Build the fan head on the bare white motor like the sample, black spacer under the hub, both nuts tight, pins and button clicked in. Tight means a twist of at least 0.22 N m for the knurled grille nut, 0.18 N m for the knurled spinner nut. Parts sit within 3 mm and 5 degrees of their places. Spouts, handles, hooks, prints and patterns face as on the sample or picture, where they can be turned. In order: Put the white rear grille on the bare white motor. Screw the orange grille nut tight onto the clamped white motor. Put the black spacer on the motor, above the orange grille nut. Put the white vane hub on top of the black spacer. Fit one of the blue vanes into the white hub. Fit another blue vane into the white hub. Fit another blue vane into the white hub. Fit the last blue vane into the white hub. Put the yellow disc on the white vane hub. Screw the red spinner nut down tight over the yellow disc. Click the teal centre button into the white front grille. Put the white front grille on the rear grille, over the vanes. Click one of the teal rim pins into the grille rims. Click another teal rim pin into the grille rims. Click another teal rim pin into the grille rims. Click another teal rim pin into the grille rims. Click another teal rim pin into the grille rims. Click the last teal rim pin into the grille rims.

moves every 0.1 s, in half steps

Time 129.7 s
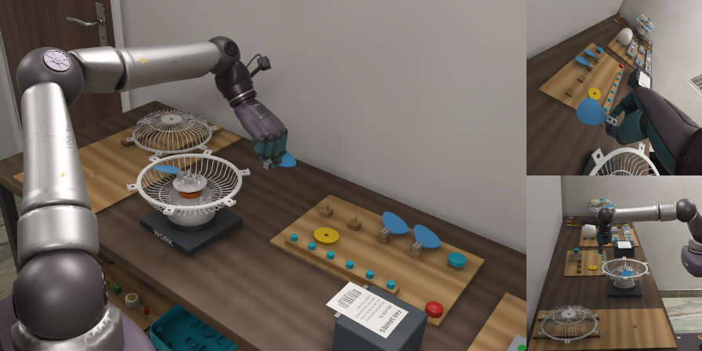C531 R506646508503600503576499435002t515534624i516558625m507545562r489542556l478542551e420585461

R360472507500504500500
R360480507500504500500
R364488506
R377504504502502499500
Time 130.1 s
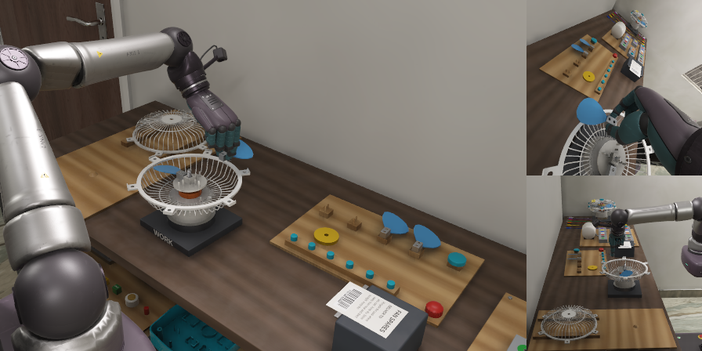C531 R482643509504600503575499434002t515534624i516558625m507545562r489542556l478542551e406582454

R401526502502502499500
R430540502
R463546500e474526503
R484536500
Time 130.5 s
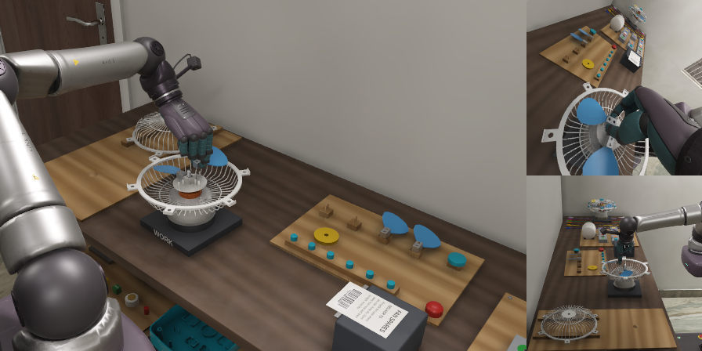C531 R471649509504600504575499433002t515534624i516558625m507545562r489542556l478542551e398584451

R496522497
hold
hold
hold
R501502497499500498500
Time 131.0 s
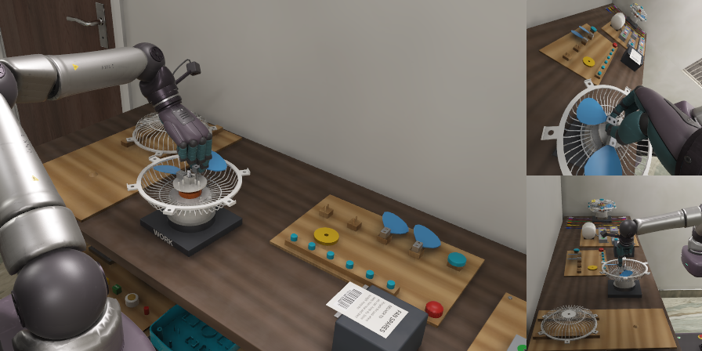C531 R471651509504600504575499434002t515534624i516558625m507545562r489542556l478542551e397586451

R498506496
R498512496
R498516496
hold
